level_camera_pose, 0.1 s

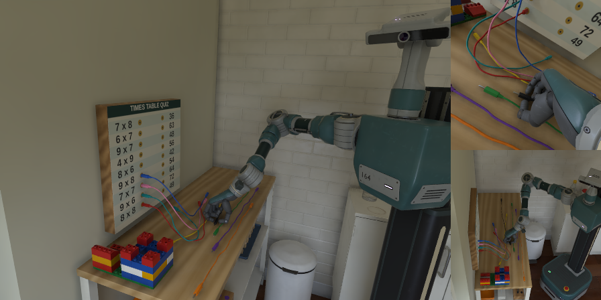R -7 516 863, -6 97 -23, -96 0 27, 6, tips 18 31 106, 18 62 108, 6 44 74, -10 40 66, -21 39 60. Base. Camera 511, 1 26 97, 100 -5 0
R498629466494597477404500527006t500500500i500500500m500500500r500500500l500500500 B500500500

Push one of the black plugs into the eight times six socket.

R498629466494597477404500527002t500502500i500495500l501500499
